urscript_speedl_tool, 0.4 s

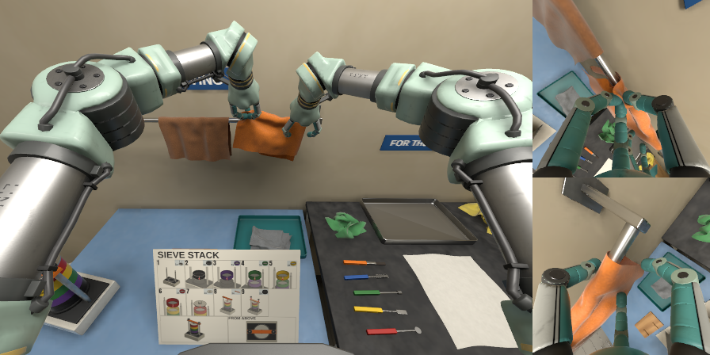R 114 258 640, 0 78 63, 0 63 -78, 65, tips 0 -41 147, 35 20 147, -35 21 147. L -62 207 633, 1 78 63, 0 -63 78, 0, tips 0 11 145, 5 -4 144, -6 -4 144. Base. Head 0 36. Camera 1555, 0 59 81, 100 0 0

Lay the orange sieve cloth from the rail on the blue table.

speedl(in_tool([0.000, 0.010, -0.009, 0.00, 0.00, 0.00]), a=5) # right
rq_move(138) # right
set_thumb([0.000, 0.000, 0.000]) # right
set_index([0.000, 0.000, 0.000]) # right
set_middle([0.000, 0.000, 0.000]) # right
speedl(in_tool([0.000, 0.000, 0.000, 0.00, 0.00, 0.00]), a=5) # left
rq_move(255) # left
set_thumb([0.000, 0.000, 0.000]) # left
set_index([0.000, 0.000, 0.000]) # left
set_middle([0.000, 0.000, 0.000]) # left
set_base([0.000, 0.000, 0.000])
set_head([0.00, 0.00])
